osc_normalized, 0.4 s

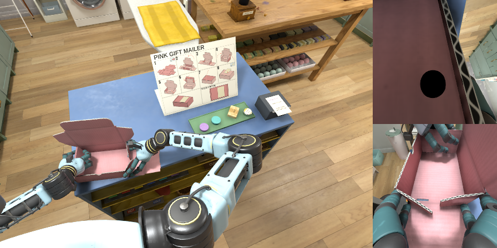R 424 -87 828, 7 76 -65, 100 -9 1, 112, tips 18 -68 130, 19 83 120, -19 61 133, -19 -59 133. L 493 108 838, 77 -3 -64, 15 98 13, 19, tips 18 14 132, 19 -21 127, -19 -19 129, -19 17 132. Base. Camera 26 -212 1627, 53 -17 -83, -27 -96 2

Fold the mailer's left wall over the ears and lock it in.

[0.000, 0.000, 0.000, 0.000, 0.000, 0.000, -1.00, -0.001, 0.025, 0.008, 0.000, -0.028, 0.011, 0.000, -0.037, 0.004, 0.000, 0.034, 0.008, 0.000, 0.000, 0.000, 0.000, 0.000, 0.000, 0.61, -0.001, 0.030, 0.002, 0.000, -0.012, -0.001, 0.000, 0.021, 0.003, 0.000, 0.016, 0.001, 0.000, 0.000, 0.000]
